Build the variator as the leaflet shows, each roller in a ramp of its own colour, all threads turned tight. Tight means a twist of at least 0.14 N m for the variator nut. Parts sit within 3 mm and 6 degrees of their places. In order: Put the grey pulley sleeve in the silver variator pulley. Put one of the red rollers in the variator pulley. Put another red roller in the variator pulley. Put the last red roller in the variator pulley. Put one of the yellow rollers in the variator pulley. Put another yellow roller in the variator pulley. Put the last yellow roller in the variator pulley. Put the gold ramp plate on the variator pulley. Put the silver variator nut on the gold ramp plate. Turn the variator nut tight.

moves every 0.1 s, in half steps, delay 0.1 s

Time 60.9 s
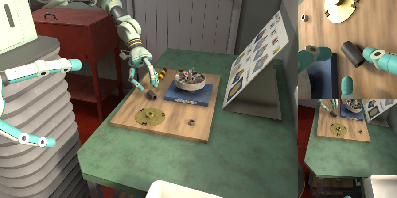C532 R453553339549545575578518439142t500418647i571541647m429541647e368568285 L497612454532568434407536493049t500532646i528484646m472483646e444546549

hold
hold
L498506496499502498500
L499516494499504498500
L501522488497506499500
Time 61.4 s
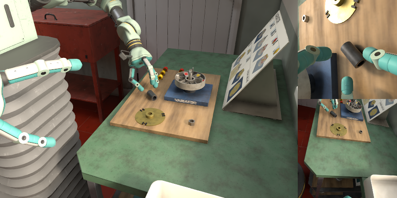C532 R453553339549545575578518439142t500418647i571541647m429541647e368568285 L497612454532568434407537493049t500532646i528484646m472483646e444546549

L502522487
L504518486499502498500
L502514487
L502508490
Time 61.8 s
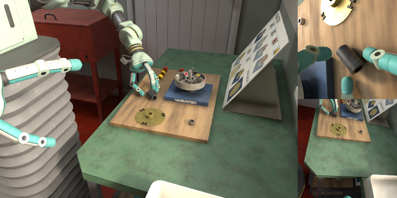C532 R453553339549545575578518439142t500418647i571541647m429541647e368568285 L497616452530567432407537495049t500532646i528484646m472483646e445551548

L500502496
Lt500501501
Lt500502501
hold
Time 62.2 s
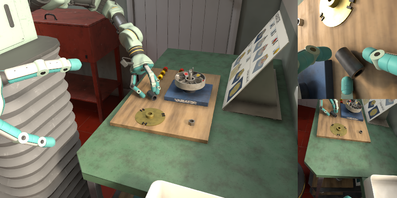C532 R453553339549545575578518439142t500418647i571541647m429541647e368568285 L498617451530567432407537495049t500532646i528484646m472483646e446552547

Lt500498501i497502500m503502500
Lt500490501i490506500m510506500
Lt500489500
Lt500492500i493504500m507504500
Lt500495498i494503498m506504498
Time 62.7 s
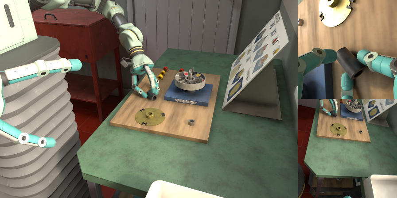C532 R453553339549545575578518439142t500418647i571541647m429541647e368568285 L498618451530567432407537495030t500522647i520488647m480488647e446553547

Lt500492496i490506495m510506495
Lt500491496i489506494m511507494
Li492505496m510506495
Lm508508496
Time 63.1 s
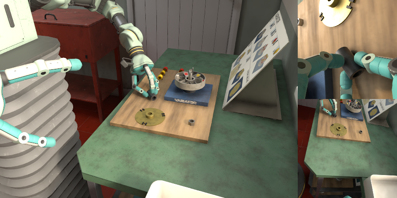C532 R453553339549545575578518439142t500418647i571541647m429541647e368568285 L498618451531567432407537495019t500519645i511493642m484489645e446553547

Li497502499
Lt500495498i499501500m505507497
hold
L498494501
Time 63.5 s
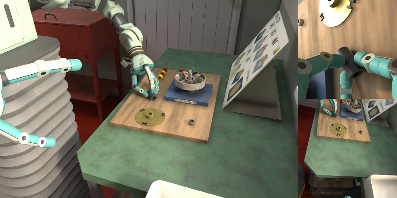C532 R453553339549545575578518439142t500418647i571541647m429541647e368568285 L498618451531567432407537495019t500519645i511493643m483489645e446553547

L498478501
L498460501498496505500
L498454501491480530500
L496462500485462553500
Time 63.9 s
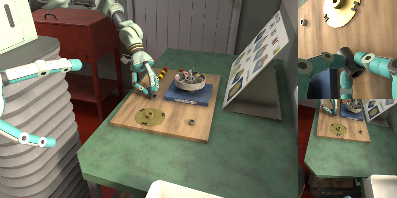C532 R453553339549545575578518439142t500418647i571541647m429541647e368568285 L498614451530567432407535493018t500519645i510494643m483489645e446551547

L496478500481446571500t500493497i498501499m507509496
L496490500481440578500t500492497i497502498m508510495
L496496502480436581500t500491497i496502498m509510495
L497498504483434582500i496502498
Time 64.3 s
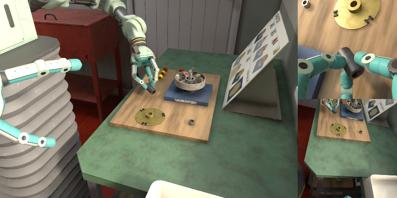C532 R453553339549545575578518439142t500418647i571541647m429541647e368568285 L497611451522571433409491460017t500519645i509495642m483489645e447550547

L497498504487434582500t500491496i497501499m510510494
L496498502489434581500
L496498502492432582500
L496498502493430581500
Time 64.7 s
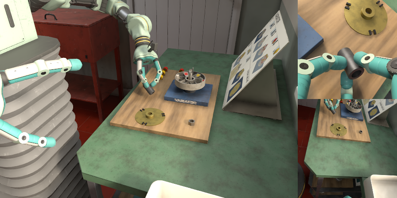C532 R453553339549545575578518439142t500418647i571541647m429541647e368568285 L497611452512574434449448432016t500519646i508495642m483489646e448552546

L496498502496430582500m510512494
L496498502498430581500
L496498502500430580500
L496498502503430578500
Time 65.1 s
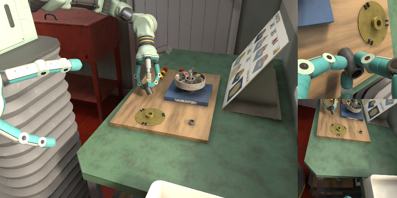C532 R453553339549545575578518439142t500418647i571541647m429541647e368568285 L496611452502577436513436424016t500519646i508495642m483489646e450554543

L496498502505432577500
L496500502506436571500
L496506500508450557500
L496512502506464540500
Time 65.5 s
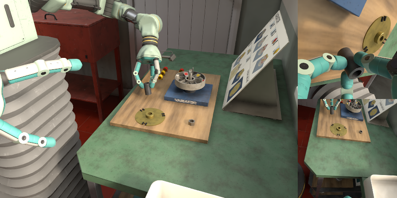C532 R453553339549545575578518439142t500418647i571541647m429541647e368568285 L496612452493578437568458440016t500519646i508495642m483489646e453556541

L496510502504480520500
hold
hold
L497498499500500500500
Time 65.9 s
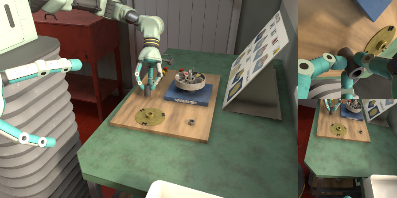C532 R453553339549545575578518439142t500418647i571541647m429541647e368568285 L496613452490578438580469448016t500519646i508495642m483489646e454558540

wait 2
L498498496511500499500
L496502493521500498500
L497502490526502497500
L498504492524500498500
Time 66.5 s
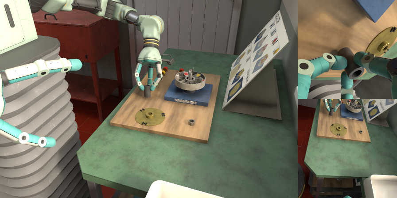C532 R453553339549545575578518439142t500418647i571541647m429541647e368568285 L495614452490581443579471446016t500519646i508495642m483489646e455558538

L497502495
L497504499t500491496i499501499m510513494
hold
hold
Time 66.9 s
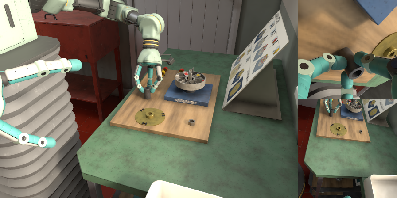C532 R453553339549545575578518439142t500418647i571541647m429541647e368568285 L495615451491587451579477444016t500519646i508495642m483489646e458559536

hold
hold
Lt500495498i499500500m505506497
Lt500499500i499500500m501500500
L498498501t500501500i501499500m499499500
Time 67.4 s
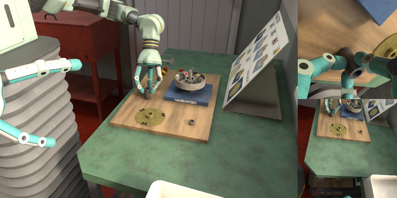C532 R453553339549545575578518439142t500418647i571541647m429541647e368568285 L495616451491587451579477444016t500519646i508495641m483490646e458559536

Lt500503500i503499500m498499500
Lt500504499i504498500m497499499
Lt500509500i511494502m493497500
Lt500511500i515491504m491496500
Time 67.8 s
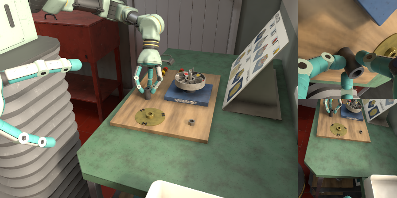C532 R453553339549545575578518439142t500418647i571541647m429541647e368568285 L495616451491587451579477444022t500522646i510494641m481488646e458559536

Lt500508501i514492504
Li510494503
Li506497501
Lt500501500i503498501
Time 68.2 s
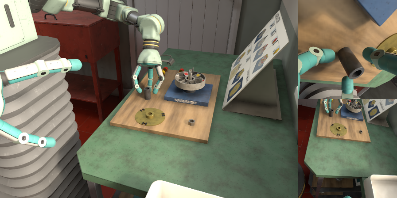C532 R453553339549545575578518439142t500418647i571541647m429541647e368568285 L495616451491587451579477444044t500532646i524486645m473484646e458559536

Li502499501
hold
hold
L498488501
L499474503
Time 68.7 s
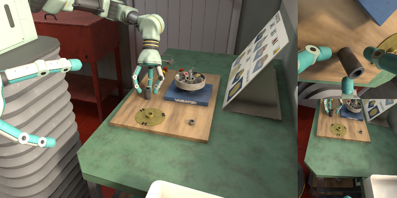C532 R453553339549545575578518439142t500418647i571541647m429541647e368568285 L495616451491587451579477444050t500533646i528484647m472484646e458559536

L497460504506502499500
L496454502516502496500
L494456492536504492500
L491462480560504489500
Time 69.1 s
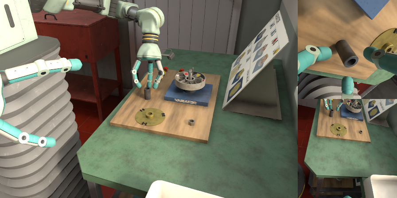C532 R453553339549545575578518439142t500418647i571541647m429541647e368568285 L495609452492590457579479442050t500533646i528484647m472484646e460556536

L492468472570504487500
L495474473563504487500
L496482484544502490500
hold
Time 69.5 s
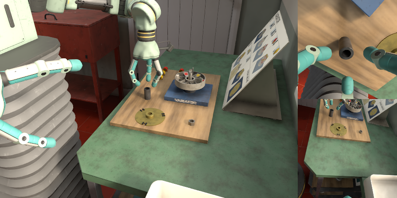C532 R453553339549545575577518439142t500418647i571541647m429541647e368568285 L495605448499600493576497435050t500533646i528484647m472484646e474553521

hold
hold
L498498501
hold
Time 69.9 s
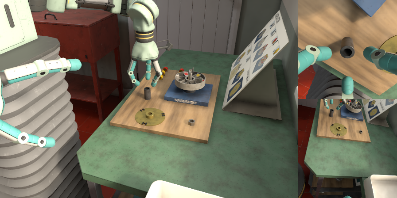C532 R453553339549545575578518439142t500418647i571541647m429541647e368568285 L494604448500600500576500435050t500533646i528484647m472484646e477551516

L500506500t500495500i495503500m504502500
L501524502
L502538504t500495500i495503500m504502500
L502542504502500499500t500495500i495503500m504502500
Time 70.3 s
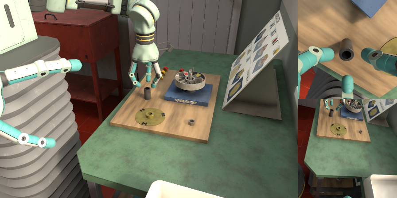C532 R453553339549545575578518439142t500418647i571541647m429541647e368568285 L495607448500600500576500435042t500529646i524486647m475485646e477551516

L502532504t500495500i495503500m504502500
Lt500495500i495503500m504502500
L498504501t500495500i495503500m504502500
Lt500495500i495503500m504502500
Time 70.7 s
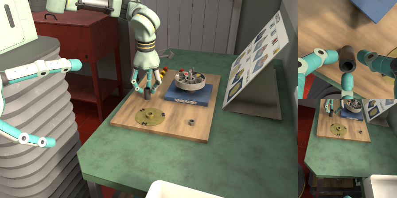C532 R453553339549545575578518439142t500418647i571541647m429541647e368568285 L495612449500600500576500435030t500523646i519489647m479488646e477554516

Lt500495500i495503500m504502500
Lt500495500i495503500m504502500
Lt500495500i497502499m504503500
Lt500501500i499500499m504503500
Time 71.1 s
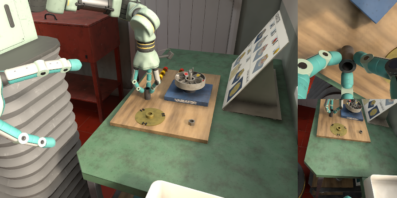C532 R453553339549545575578518439142t500418647i571541647m429541647e368568285 L495612449500600500576500435021t500518647i515491648m483490647e477555516

Lt500496498i493504497m505503498
Lt500490495i486508492m511507493
L498496501t500487494i483510491m514508492
L498492501
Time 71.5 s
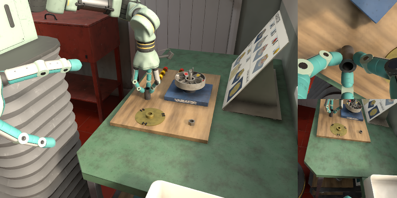C532 R453553339549545575578518439142t500418647i571541647m429541647e368568285 L495612449500600500576500435018t500517646i514492647m484491646e477555516

L498478501i485509492m513507493
L498456501
L513428502
L534402504t500488494i484510491m514508492
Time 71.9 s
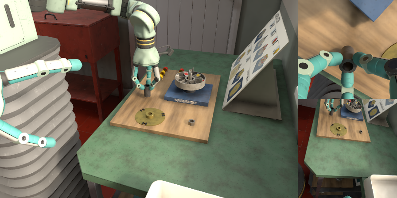C532 R453553339549545575578518439142t500418647i571541647m429541647e368568285 L495608448500600500576500435018t500517646i514492647m484491646e477553516

L564392509t500486493i482511489m516509491
L590396511t500485492i481512488m518510489
L607408513t500484492i480512487m519510489
L614414514
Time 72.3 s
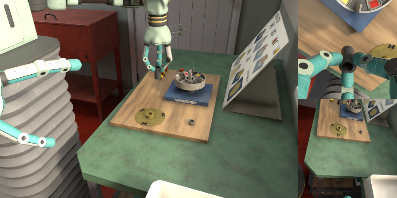C532 R453553339549545575578518439142t500418647i571541647m429541647e368568285 L508590450500600500576500435017t500516646i514492647m485491646e480542515

L616426513500502500500
L618448514
L600482512
L566520510
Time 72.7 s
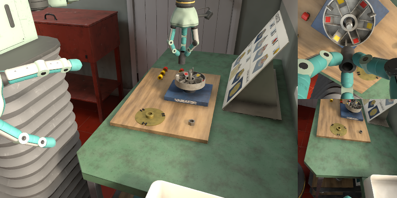C532 R453553339549545575578518439142t500418647i571541647m429541647e368568285 L529578452499600500576501435017t500516646i514492647m485491646e485531507

L530534505
L508526502
hold
hold
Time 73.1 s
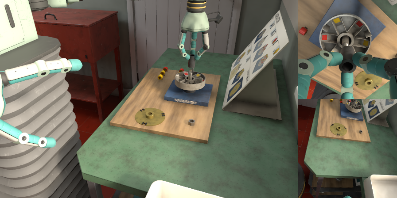C532 R453553339549545575578518439142t500418647i571541647m429541647e368568285 L536583453499600500575501434017t500516646i514492647m485491646e487532503

L496498502
hold
hold
L498504505
L497512511
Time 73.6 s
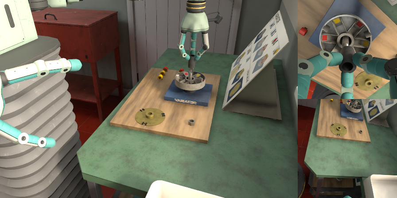C532 R453553339549545575578518439142t500418647i571541647m429541647e368568285 L536583453500600501575500434017t500516646i514492647m485491646e487532503

L497516511
L497516506
L498518501
L497522499
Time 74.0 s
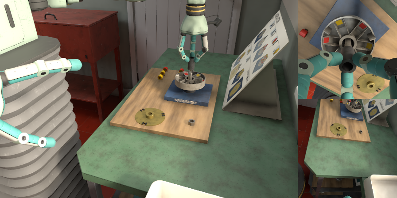C532 R453553339549545575578518439142t500418647i571541647m429541647e368568285 L535586454500600501575501434017t500516646i514492647m485491646e486534504

L497526499
L498530501
L498534501
L498540501
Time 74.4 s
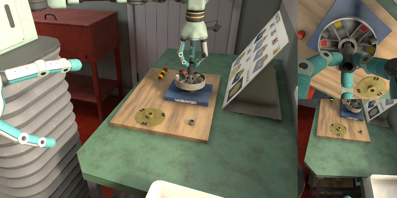C532 R453553339549545575578518439142t500418647i571541647m429541647e368568285 L535591454500600501575501434017t500516646i514492647m485491646e486537504

L498542501
L498540501
L499532503499498498500
L499522503
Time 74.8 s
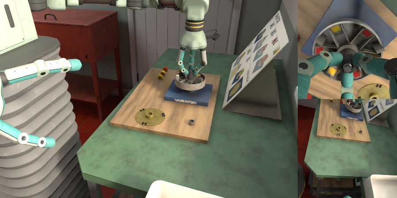C532 R453553339549545575578518439142t500418647i571541647m429541647e368568285 L535599454500600501575501434017t500516646i514492647m485491646e486541504

L499512503
hold
hold
hold
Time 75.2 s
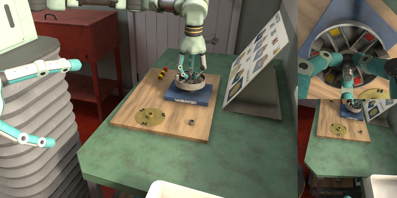C532 R453553339549545575578518439142t500418647i571541647m429541647e368568285 L535602454500600500576500435017t500516646i513492647m485491646e485543504

Lt500488494i485510491m514509492
L499496503t500496499i495504498m505503498
L499494503t500501500i501500500m499500500
L499490503t500502500i502499500m499499500
L499472503500502500500t500503499i503498499m498498499
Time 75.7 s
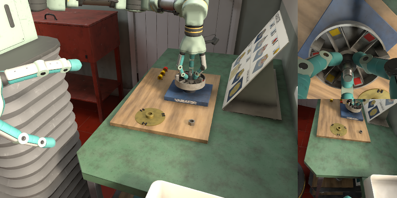C532 R453553339549545575578518439142t500418647i571541647m429541647e368568285 L535602454500600500576500435020t500517647i514491647m483490647e485543504

L495452507499506498500t500504499i504498499m498498499
L486430525498522492500t500510500i510494500m492495500
L475424550497544486500m493497501
L462446577497566477500t500507501e447484601
